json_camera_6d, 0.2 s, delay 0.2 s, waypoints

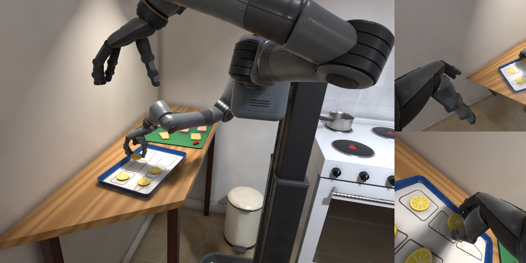R -257 93 1131, -4 92 39, -97 -13 20, 42, tips 17 17 123, 26 76 125, 6 74 124, -13 42 58. L -152 -119 606, -4 92 39, 99 9 -12, 96, tips 17 13 122, 29 -106 123, 6 -107 125, -18 -107 121. Base. Camera 603, 5 -92 -40
{"right": {"position": [-0.257, 0.093, 1.131], "rotation": [-0.235, 0.374, -0.897, -0.971, -0.127, 0.201], "gripper": 0.042, "thumb": [0.017, 0.017, 0.123], "index": [0.026, 0.076, 0.125], "middle": [0.006, 0.074, 0.124], "ring": [-0.013, 0.042, 0.058]}, "left": {"position": [-0.152, -0.119, 0.606], "rotation": [0.148, -0.384, 0.911, 0.988, 0.095, -0.121], "gripper": 0.096, "thumb": [0.017, 0.013, 0.122], "index": [0.029, -0.106, 0.123], "middle": [0.006, -0.107, 0.125], "ring": [-0.018, -0.107, 0.121]}, "base": [0.000, 0.000, 0.000]}

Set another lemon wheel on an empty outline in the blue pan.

{"right": {"position": [-0.257, 0.129, 1.133], "rotation": [-0.212, 0.376, -0.902, -0.977, -0.117, 0.180], "gripper": 0.028, "thumb": [0.018, 0.023, 0.123], "index": [0.026, 0.071, 0.124], "middle": [0.006, 0.072, 0.124], "ring": [-0.013, 0.041, 0.059]}, "left": {"position": [-0.152, -0.119, 0.606], "rotation": [0.146, -0.386, 0.911, 0.988, 0.101, -0.116], "gripper": 0.096, "thumb": [0.017, 0.013, 0.122], "index": [0.029, -0.106, 0.123], "middle": [0.006, -0.107, 0.125], "ring": [-0.018, -0.107, 0.121]}, "base": [0.000, 0.000, 0.000]}
